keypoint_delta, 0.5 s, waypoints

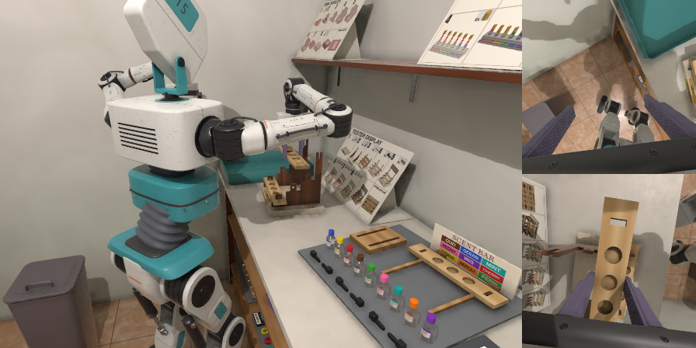R 119 386 1198, -1 100 -1, -99 -1 -17, 52. L -328 292 1369, 0 100 0, 100 0 -8, 128. Base. Camera 1407, 0 36 93, 100 1 0

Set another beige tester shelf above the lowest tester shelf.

R481577560491499499510500507 L500500500500500500500500500 B500500500
